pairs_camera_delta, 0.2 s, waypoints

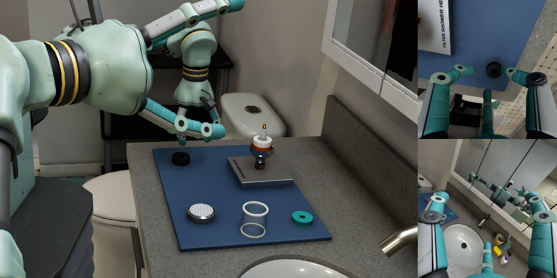R -12 -88 621, 76 -17 63, 64 37 -67, 142, tips 0 -82 147, 71 41 147, -71 41 147. L -42 -9 1378, -6 90 43, -58 32 -75, 56, tips 0 36 147, 31 -18 147, -31 -18 146. Base. Camera 675, 6 -90 -43

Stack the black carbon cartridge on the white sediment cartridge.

R: position x=+0 y=+0 z=+0 rotation rx=+0.1 ry=+0.0 rz=+0.0 | L: position x=-25 y=+18 z=+14 rotation rx=-0.1 ry=-0.1 rz=+0.1 grip=-1 thumb thumb_x=+0 thumb_y=+0 thumb_z=+0 index index_x=+0 index_y=+0 index_z=+0 middle middle_x=+0 middle_y=+0 middle_z=+0 | base forward=+0 left=+0 turn_left=+0.0
